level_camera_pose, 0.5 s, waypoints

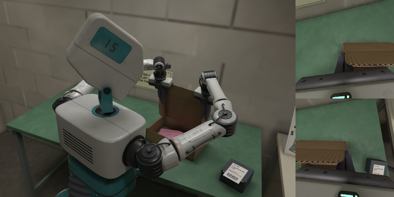R 348 679 1107, 15 96 22, 75 3 -66, 2. L 120 680 1266, 15 96 22, 89 -3 -46, 3. Camera 901, 2 47 88, 100 -5 0
R587670527515596522575503434002 L530670566515596522589497454003

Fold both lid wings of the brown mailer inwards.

R585672524521593531576504435005 L528672563521593531588495453005
